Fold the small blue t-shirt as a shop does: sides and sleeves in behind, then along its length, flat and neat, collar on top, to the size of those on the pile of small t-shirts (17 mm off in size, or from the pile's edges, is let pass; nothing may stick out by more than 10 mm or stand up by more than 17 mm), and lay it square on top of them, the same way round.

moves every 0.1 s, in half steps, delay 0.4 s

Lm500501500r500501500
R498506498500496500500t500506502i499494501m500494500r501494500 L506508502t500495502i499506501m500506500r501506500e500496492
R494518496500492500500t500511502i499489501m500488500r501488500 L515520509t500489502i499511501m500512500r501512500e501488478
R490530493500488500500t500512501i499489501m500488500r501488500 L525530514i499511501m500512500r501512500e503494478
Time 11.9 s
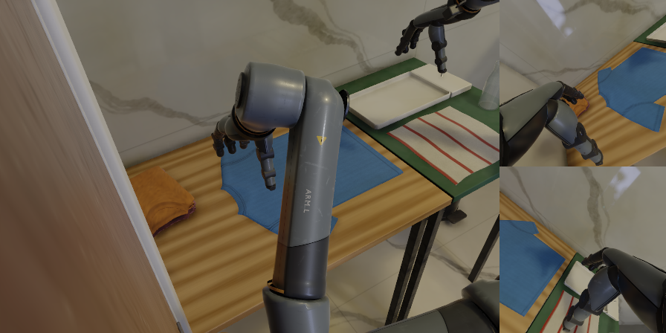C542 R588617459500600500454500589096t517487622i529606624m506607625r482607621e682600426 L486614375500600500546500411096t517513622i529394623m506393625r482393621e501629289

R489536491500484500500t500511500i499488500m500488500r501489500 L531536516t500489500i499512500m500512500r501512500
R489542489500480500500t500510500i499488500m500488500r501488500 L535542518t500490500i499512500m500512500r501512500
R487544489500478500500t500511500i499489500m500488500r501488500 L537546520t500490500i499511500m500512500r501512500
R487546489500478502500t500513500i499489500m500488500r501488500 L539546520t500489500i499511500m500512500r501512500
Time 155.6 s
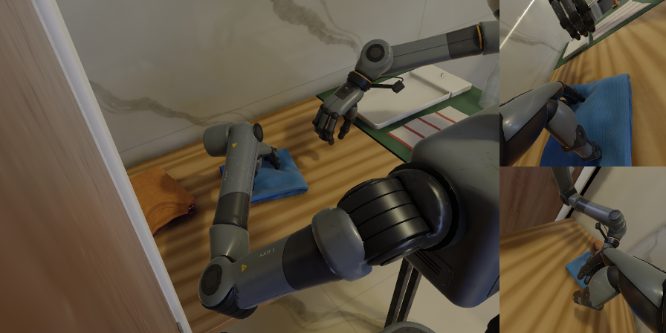C542 R539665453487599493414485452022t517527624i525566625m506566625r486567621e649607457 L487688446502600503436504423093t518508622i528403626m506393624r482393621e473654340

Li500504501
Li499505501
hold
Li499507502
Lm500500501
Li499506501
Li500505501
Li500503500
hold
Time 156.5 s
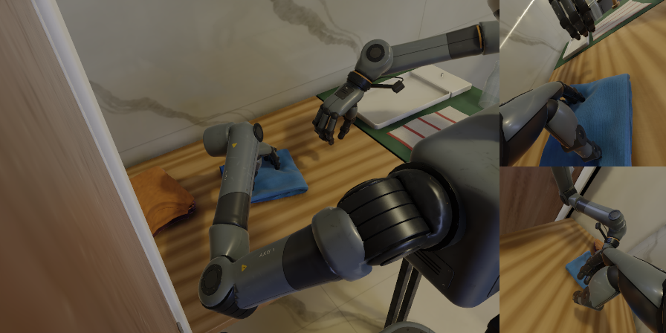C542 R539665453487599493414485452022t517527624i525566625m506566625r486567621e649607457 L487688446502600503436504423093t518507622i528403626m506393624r482393621e473654340

Li500503500
Li500503501
Lm500499499
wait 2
Li500502500
hold
Li500501500
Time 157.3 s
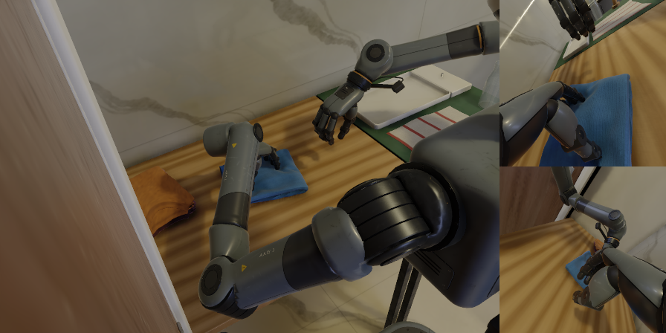C542 R539665453487599493414485452022t517527624i525566625m506566625r486567621e649607457 L487688446502600503436504423093t518507622i528403626m506393625r482393621e473654340

hold
hold
hold
Lm500500501
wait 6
Lt500500501
hold
Lm500500499
Lt500500499
Lt500501499
hold
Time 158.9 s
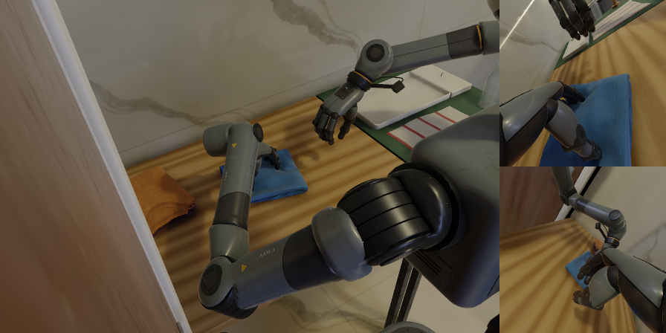C542 R539665453487599493414485452022t517527624i525566625m506566625r486567621e649607457 L487688446502600503436504423093t518507623i528402625m506393625r482393621e473654340

hold
hold
hold
Lm500501501
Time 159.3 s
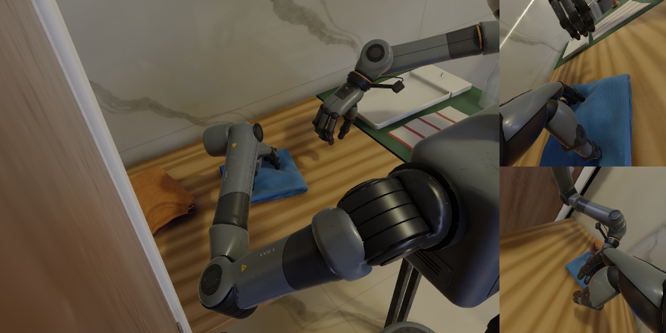C542 R539665453487599493414485452022t517527624i525566625m506566625r486567621e649607457 L487688446502600503436503423094t518508622i528402626m506393625r482393621e473654340

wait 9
Li500502500
hold
hold
Li500504501
Li499505502m500499500
hold
Li500504501
Li500502500
Li500501500
Li500500499
hold
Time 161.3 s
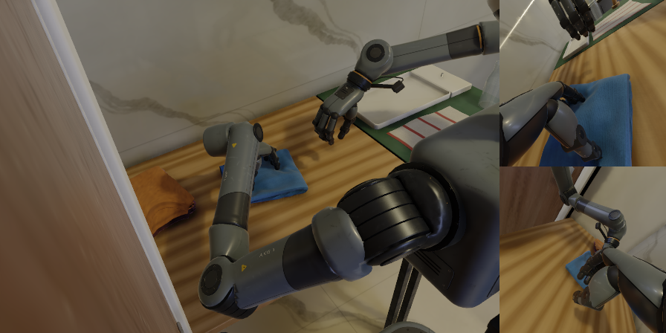C542 R539665453487599493414485452022t517527624i525566625m506566625r486567621e649607457 L487688446502600503436504423093t518508622i528403626m506393625r482393621e473654340

Li500500499m500500499
Li500503501
Li500504502
Lt499500500i499505502
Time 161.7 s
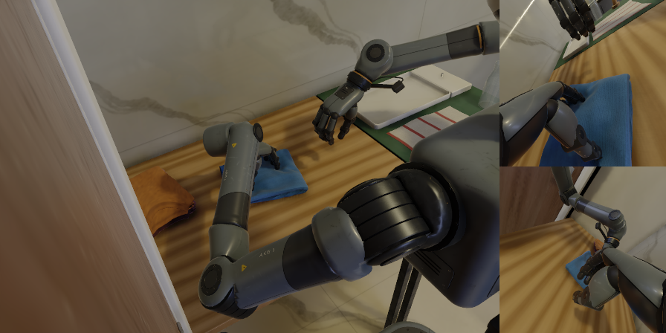C542 R539665453487599493414485452022t517527624i525566625m506566625r486567621e649607457 L487688446502600503436504423094t518508622i528403626m506393625r482393621e473654340

Li500503501
Li500502500m500500501
Li500501500
hold
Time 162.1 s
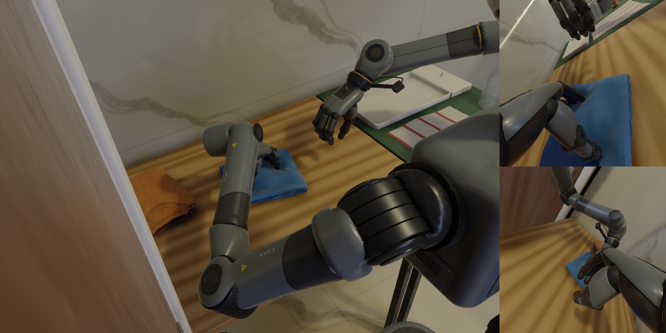C542 R539665453487599493414485452022t517527624i525566625m506566625r486567621e649607457 L487688446502600503436503423094t518508622i528403626m506393624r482393621e473654340

Li500501500
hold
Li500501500m500501500
L498504500
L496502500498504502500
L496504500498510502500t501500500i500502501
L494504502498516500500
L490504501498520500500
L490504501498520502500t499500500
